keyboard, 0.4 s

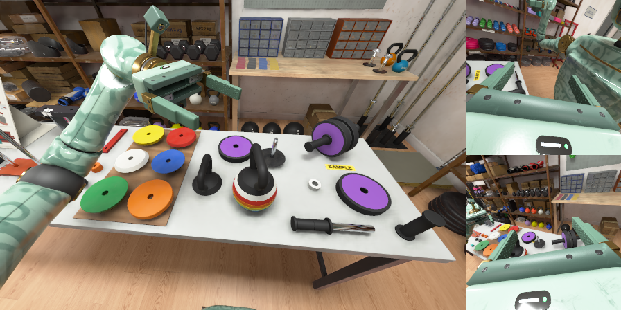R 384 26 163, -38 15 91, 92 -8 39, 110. L -28 128 244, 84 14 -52, -52 -5 -85, 110. Base. Head 4 45. Camera 486, 0 71 71, 100 0 0

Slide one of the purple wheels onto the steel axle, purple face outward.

B 16 17 -1.8
